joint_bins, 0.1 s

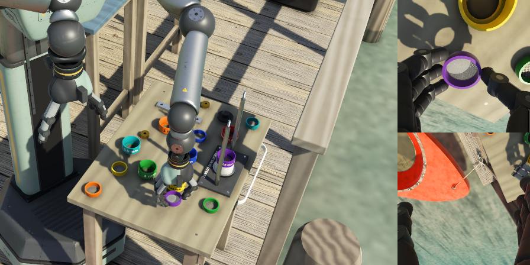R joints -39 141 55 108 -79 36 60, 497 -246 432, 0 0 -100, 0 100 0, 126, tips 0 -75 145, 23 74 147, 0 74 147, -23 74 147. L joints 80 2 -112 57 -66 3 23, 591 25 50, 1 1 -100, 58 82 1, 44, tips 0 30 144, 23 -27 146, 0 -33 147, -23 -26 146. Torso joints 791. Base. Camera 1297 -751 1334, -46 55 -70, 69 72 11

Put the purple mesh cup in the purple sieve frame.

128 128 128 128 128 128 128 255 128 128 128 128 128 128 128 128 128 128 128 128 131 141 132 151 124 121 136 60 128 128 128 128 127 128 128 128 128 128 127 128 128 128 128 128
